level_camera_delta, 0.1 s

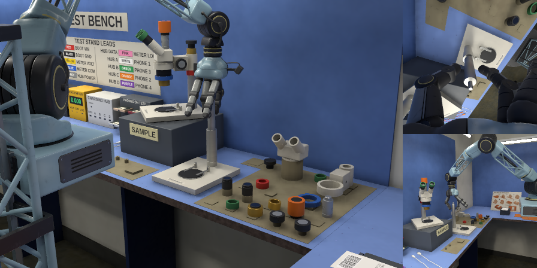R 28 382 1550, -3 100 -4, -39 -5 -92, 40, tips 0 -33 176, 30 124 157, 0 30 178, -30 123 159. Base. Camera 599, 0 29 96, 100 2 0

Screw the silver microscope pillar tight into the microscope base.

R500500500500500500496t500504500i500499501m500497500r500502498 B500500500
